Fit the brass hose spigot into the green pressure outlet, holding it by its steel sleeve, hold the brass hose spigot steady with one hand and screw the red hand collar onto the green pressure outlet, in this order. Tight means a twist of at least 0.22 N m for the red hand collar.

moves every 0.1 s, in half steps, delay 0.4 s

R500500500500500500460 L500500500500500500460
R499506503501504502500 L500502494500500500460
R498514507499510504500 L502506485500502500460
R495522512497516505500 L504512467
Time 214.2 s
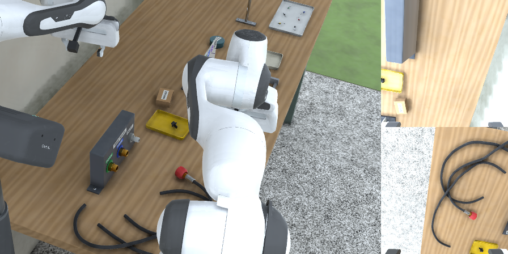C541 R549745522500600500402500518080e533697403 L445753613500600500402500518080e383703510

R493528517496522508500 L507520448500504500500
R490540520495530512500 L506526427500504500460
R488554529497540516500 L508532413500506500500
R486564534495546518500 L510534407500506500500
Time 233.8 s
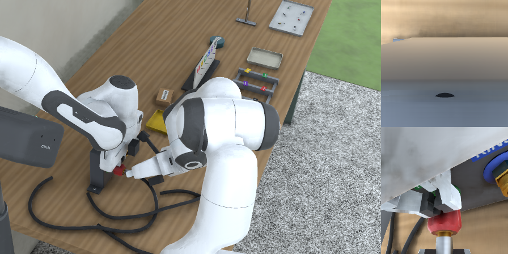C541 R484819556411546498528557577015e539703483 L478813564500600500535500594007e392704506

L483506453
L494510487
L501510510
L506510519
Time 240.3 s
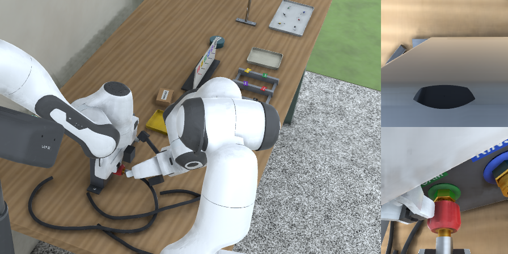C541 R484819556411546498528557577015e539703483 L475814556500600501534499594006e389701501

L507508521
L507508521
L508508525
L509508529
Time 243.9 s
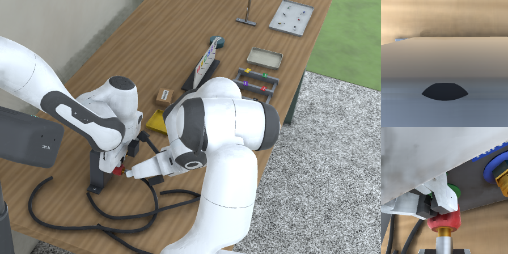C541 R484819556411546498528557577015e539703483 L477813563500600500535500594007e391704506

L483504453
L494512487
L504512511
L506510519
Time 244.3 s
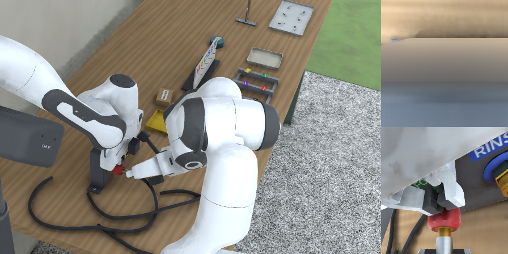C541 R484819556411546498528557577015e539703483 L477813562500600500534500594006e391703505

L507508523
L507510521
L507510521
L506508519
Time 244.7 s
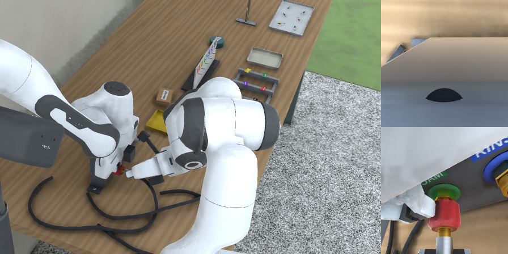C541 R484819556411546498528557577015e539703483 L475813557500600501534499594006e390701502

L508508527
L511506528
L507502521
L499494498
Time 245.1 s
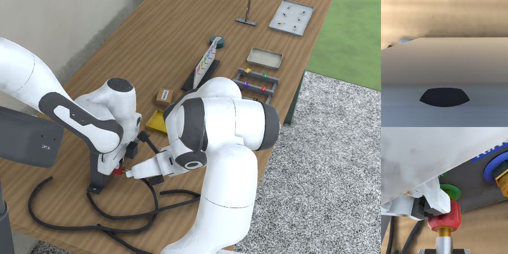C541 R484819556411546498528557577015e539703483 L476813561500600500535500594007e391703504

L487494464
L479498440
L484506455
L494510487
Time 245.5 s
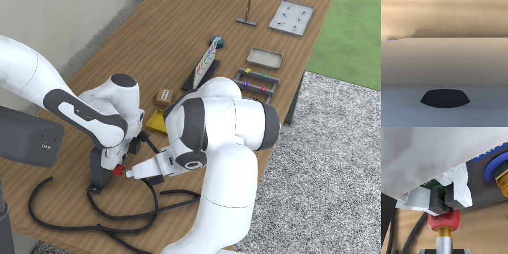C541 R484819556411546498528557577015e539703483 L478814565500600499534501594006e392705507

L503510510
L506510519
L507510523
L507510521
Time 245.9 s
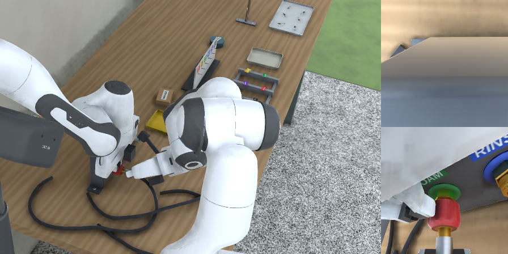C541 R484819556411546498528557577015e539703483 L475813556500600500535500594006e389701502

L506510519
L506508519
L508508527
L509506529
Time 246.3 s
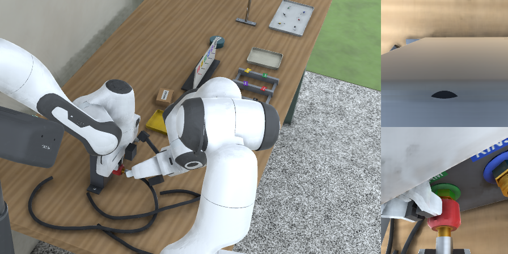C541 R484819556411546498528557577015e539703483 L476813559500600500534500594006e390702503

L507502521
L500494500
L487494466
L479498440
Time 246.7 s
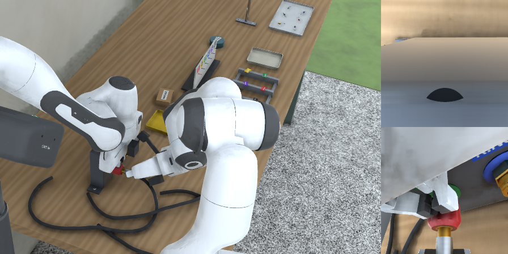C541 R484819556411546498528557577015e539703483 L477813563500600500535500594007e391704506

L483506453
L493510485
L498510501
hold
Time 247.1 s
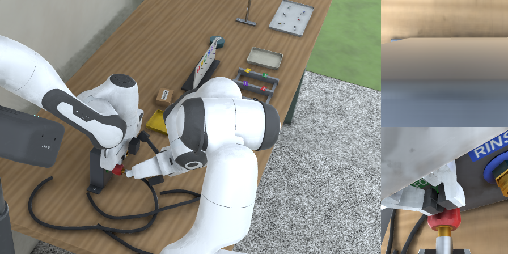C541 R484819556411546498528557577015e539703483 L477813562500600500534500594006e391703505

hold
L503508510
L506510519
L507510523
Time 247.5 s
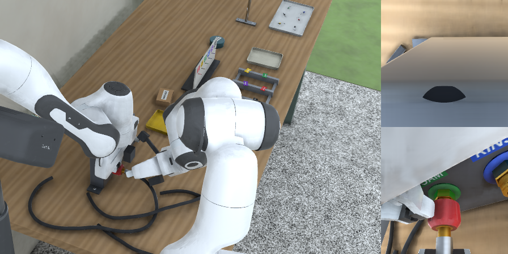C541 R484819556411546498528557577015e539703483 L475813556500600501534499594006e389701502

L507508521
L507510521
L507508521
L508508525
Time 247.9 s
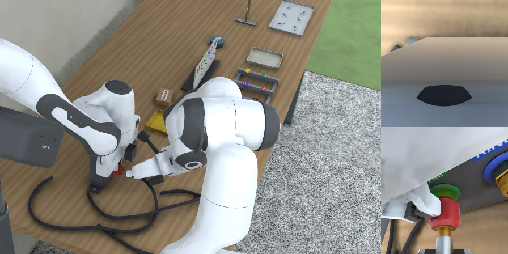C541 R484819556411546498528557577015e539703483 L476813558500600500535500594006e390702503

L509508529
L506500519
L498496501
L487494466
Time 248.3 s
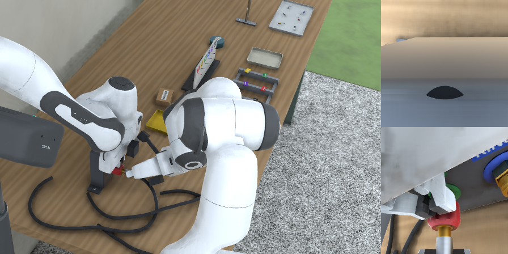C541 R484819556411546498528557577015e539703483 L477813562500600500535500594007e391703505

L479496440
L483506453
L494512487
L504510511
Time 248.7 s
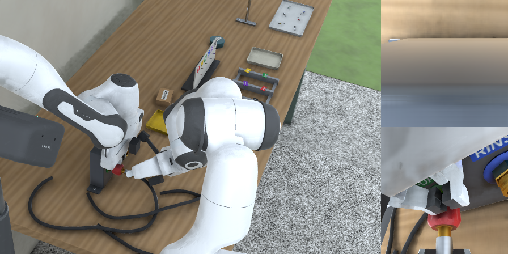C541 R484819556411546498528557577015e539703483 L477813564500600500534500594006e392704507

L506508519
L507510523
L507510521
L506508519
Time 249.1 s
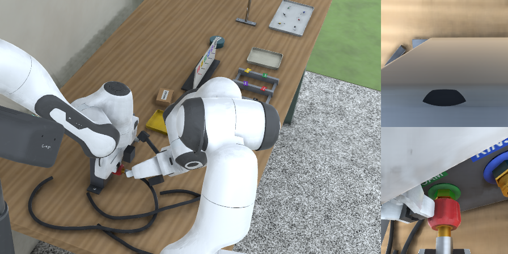C541 R484819556411546498528557577015e539703483 L475813556500600500534500594006e389701502

L506508519500500500539
L505502515
L503496510
L498496501
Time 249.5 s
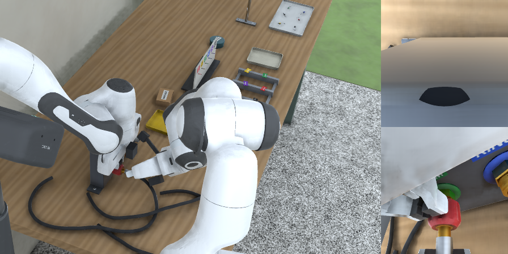C541 R484819556411546498528557577015e539703483 L476814560500600500535500594008e390702504

L496494489502500499500
L493500490513500502500
L492506494525498505500
L497512497529498499500
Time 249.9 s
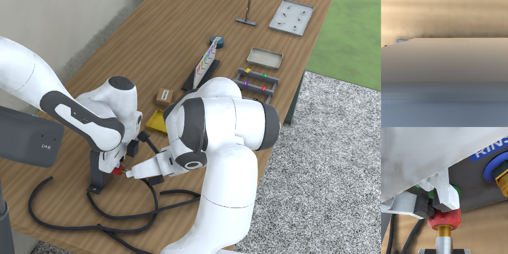C541 R484819556411546498528557577015e539703483 L477813562500600500534500594023e391703505

L500518500527500493500
L499526503523500493500
L501524504517502493500
L503516501509502495500
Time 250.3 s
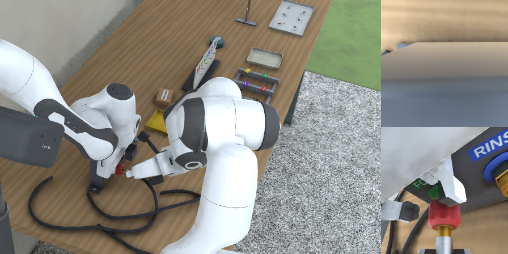C541 R484819556411546498528557577015e539703483 L476813560498599512534489594045e390701502

hold
hold
L500500500500500500460
L500502500501500502460
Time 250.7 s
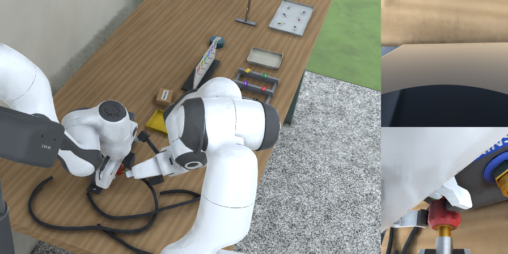C541 R484819556411546498528557577015e539703483 L475818560504596527533473590045e392701501

L500500500500500500460
L500500500
L500500500500500500463
hold
L499502503492500502500
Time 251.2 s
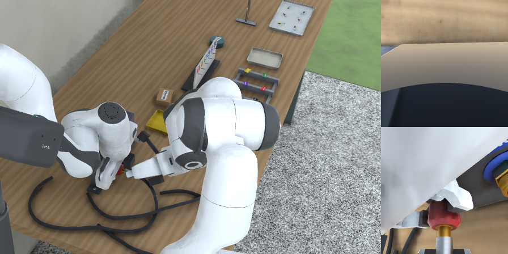C541 R484819556411546498528557577015e539703483 L476818560504596528533472590045e392702501

L499502503482498508500
L499502503472498511500
L499502503470500512500e508512518
L499502503470500512500
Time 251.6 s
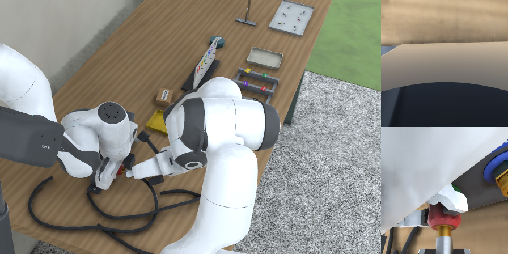C541 R484819556411546498528557577015e539703483 L476818560504596528533472590034e392702501

L499502503470500512500
L500500500470500512500
L500500500472500511500
L501500502479500507500
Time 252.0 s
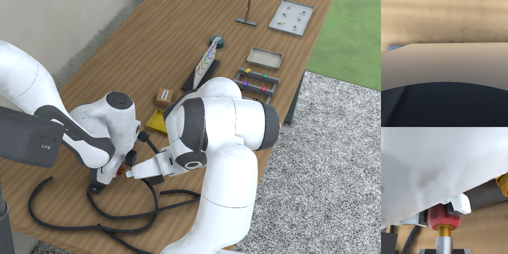C541 R484819556411546498528557577015e539703483 L476818560498599511534491593034e393703504

hold
L501498502494500502500
hold
hold
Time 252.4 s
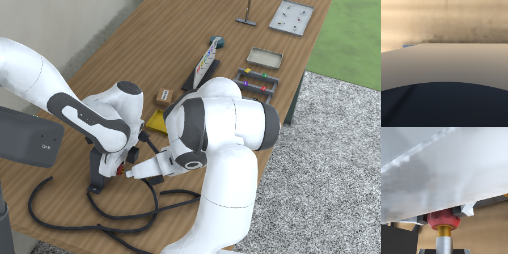C541 R484819556411546498528557577015e539703483 L476819560491599492534511593035e394707509

R498502501500502500521 L501498502496500501513
hold
hold
hold
hold
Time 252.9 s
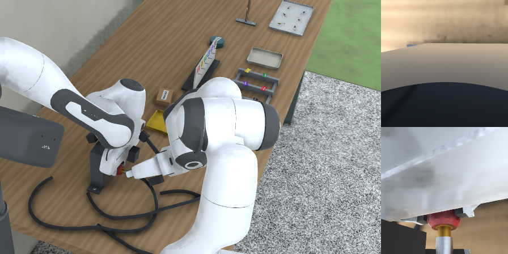C541 R484819556411546498528558577015e539703483 L476819560489599487534516593035e395708510

hold
L500496500502500499500
L498488501508500498500
R504496499501500502492 L500472500515500495500
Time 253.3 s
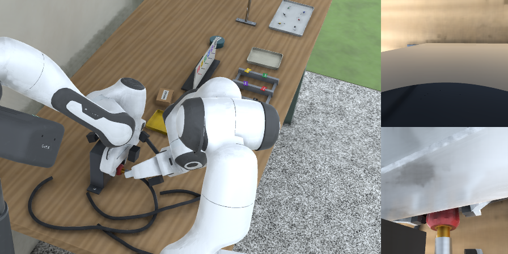C541 R484819557411546498528558577036e539703483 L476819560489598486534517592048e395708510

R510488499 L500456500521500493500
R521478500 L497444499518500492500
R533466498 L495436497513500494500
R547454498 L495426497507498496500
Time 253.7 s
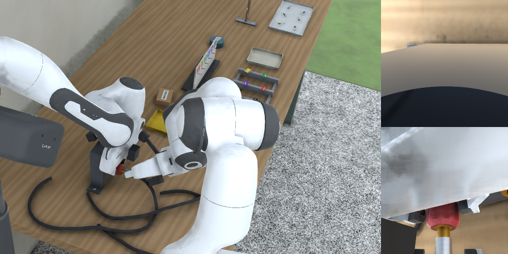C541 R484819556411546498528558577036e539703483 L476817560490599489534513593048e394707509

R556448497 L494416495501500496500
R565450499505492494500 L491408499499500496500
R577458499514476485500 L491408499497500497500
R582470501523462478500 L492416496497500497500
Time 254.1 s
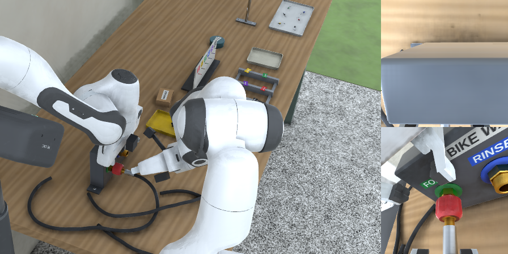C541 R490813556411545498528558577028e540701479 L475804560495600502534500594048e389700501

R575488506528454475500 L493428498497500497500
R567502506529450472500 L494446500
R565506507530450470500 L496466499
R565506507530450470500 L499482498
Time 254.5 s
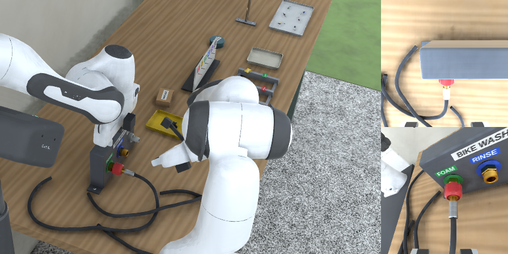C541 R505803556415552493523550584028e542697471 L473784559498600501534500594048e383695492

R563506507530448470500
R564506509530448470500
R564504509532450469500
R564506509532450469500
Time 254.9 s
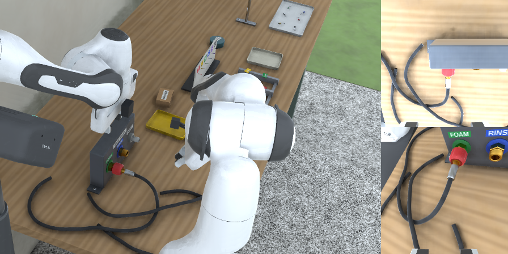C541 R520803557433572479498526596028e544696470 L472774559500600500534500594048e380693487

R562506510532450467500
R564506511532450467500
R564504511532450469500
R562520510531452471500
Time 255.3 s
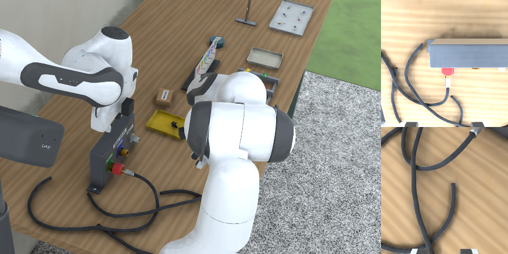C541 R534804558460589477465508593028e543696469 L472774559499600500534500594048e380693487

R554542510527458473500
R538562507519470479500
R516570503510486491500
R504562501503496497500 L498500501
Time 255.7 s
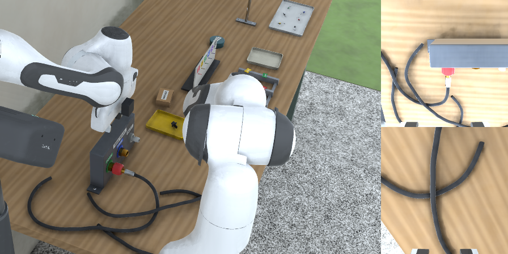C541 R548805561487599490433499574028e542694464 L472774559499600500534500594048e380693487

R500544500
R500526500
R500510500502500499500
R500502500
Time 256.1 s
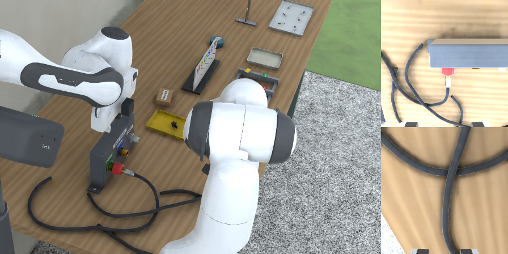C541 R554818562499600499421500561028e544695468 L472774559499600500534500594048e380693487

hold
hold
R500510500
R498522501500502500500
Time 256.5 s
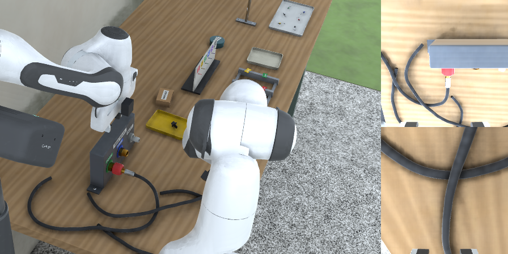C541 R555823562500600500421500561028e545697472 L472774559499600500534500594048e380693487

R499538503500506500500
R499544503500508500500
R498540501
R498528501500502500472
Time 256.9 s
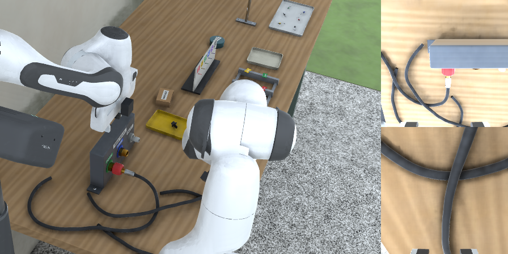C541 R554824562500600500421500561028e545698473 L472774559499600500534500594048e380693487

hold
hold
R498500501
hold
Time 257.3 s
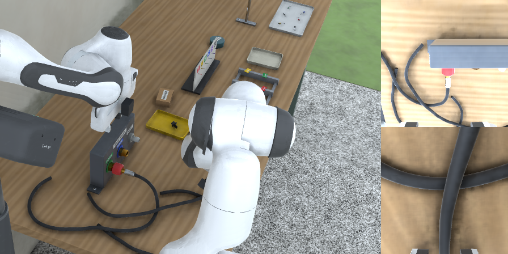C541 R554832562500600500423500564028e546701479 L472774559499600500534500594048e380693487

hold
R500498500
R500490500
R504480501
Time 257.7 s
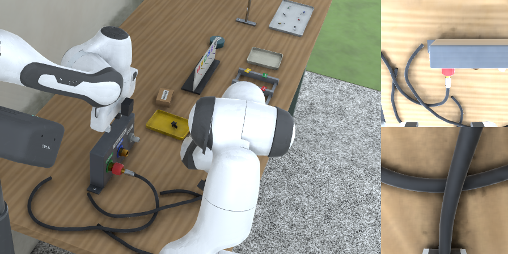C541 R554833562500600500424500565008e546702480 L472774559499600500534500594048e380693487

R521472506500490500500
R540474515500476500500
R559484521500466500500
R569496525500462500500
